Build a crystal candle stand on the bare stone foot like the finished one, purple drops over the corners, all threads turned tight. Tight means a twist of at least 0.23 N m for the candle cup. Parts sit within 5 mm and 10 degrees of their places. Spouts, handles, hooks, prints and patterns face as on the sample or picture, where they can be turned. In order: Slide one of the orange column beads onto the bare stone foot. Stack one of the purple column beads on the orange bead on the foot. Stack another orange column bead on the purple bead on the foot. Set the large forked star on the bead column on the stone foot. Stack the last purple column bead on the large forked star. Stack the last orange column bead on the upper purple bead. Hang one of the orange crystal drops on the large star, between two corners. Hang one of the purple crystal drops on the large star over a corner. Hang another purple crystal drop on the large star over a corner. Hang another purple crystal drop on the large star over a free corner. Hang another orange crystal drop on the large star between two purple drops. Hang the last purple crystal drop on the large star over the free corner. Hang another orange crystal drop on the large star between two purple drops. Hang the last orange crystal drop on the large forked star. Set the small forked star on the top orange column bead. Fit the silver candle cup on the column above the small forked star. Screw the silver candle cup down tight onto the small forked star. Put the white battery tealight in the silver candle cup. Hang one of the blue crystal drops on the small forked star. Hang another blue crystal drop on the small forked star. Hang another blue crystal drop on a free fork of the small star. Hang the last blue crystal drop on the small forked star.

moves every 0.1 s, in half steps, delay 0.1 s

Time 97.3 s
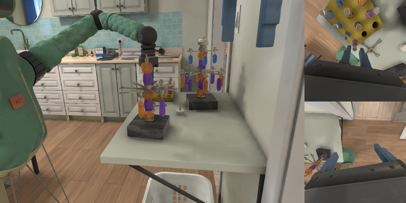C519 R536511342500600500510500400110e421459286 L494569510500600500545500411026e415490607

hold
hold
L499498502500500500484
hold
hold
L497498500
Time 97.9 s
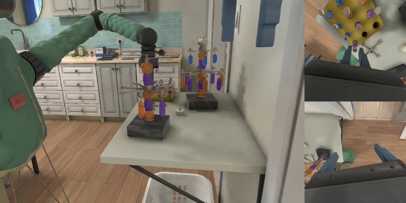C519 R536511342500600500510500400110e421459286 L494570510500600500545500411013e416491607

hold
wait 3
L497486500
L497470500e503488492
L497450500500502500500e499480492
L497438498e500478490
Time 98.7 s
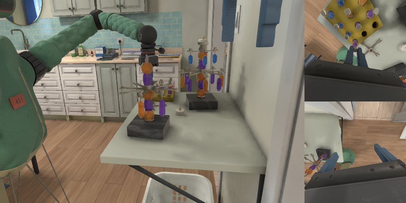C519 R536511342500600500510500400110e421459286 L494565510500600500545500410012e414488606

L490446480e508480486
L480464459e519478477
L469478433500502500500e532472466
L460480415e540464455
L453482400500502500500e547458445
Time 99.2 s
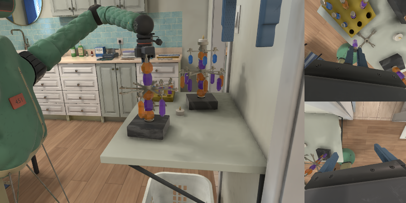C519 R536511342500600500510500400110e421459286 L488556497500600500543500410012e417481600

L451482396499504502500e547456441
L450482395
L451480396
L452480399498502499500
L452480399498504499500e546458425
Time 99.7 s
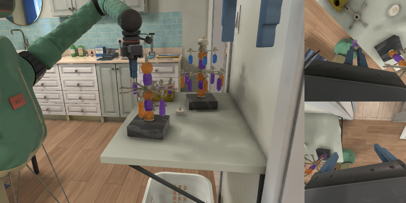C519 R536511342500600500510500400110e421459286 L476552471500600500542500409012e428469584

L450480398e546456415
L450480398500504500500e545460414
L454482396e545464409
L460484395497504500500e544466404
L472488391
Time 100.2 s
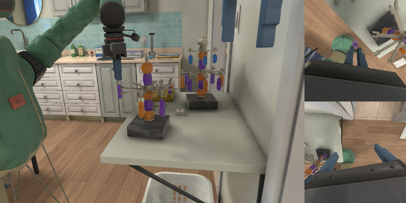C519 R536511342500600500510500400110e421459286 L465547444500600500539500408012e437457561

L485492391500504500500
L506498389
L520504396
L528506419497502500500
L527506441
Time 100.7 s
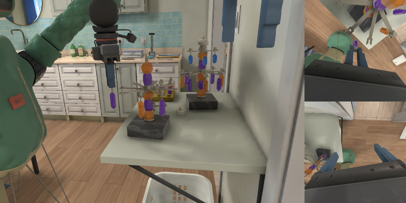C519 R536511342500600500510500400110e421458287 L467548417500600501536501407012e449453535

L519502467
L509500484
hold
L500498497
hold
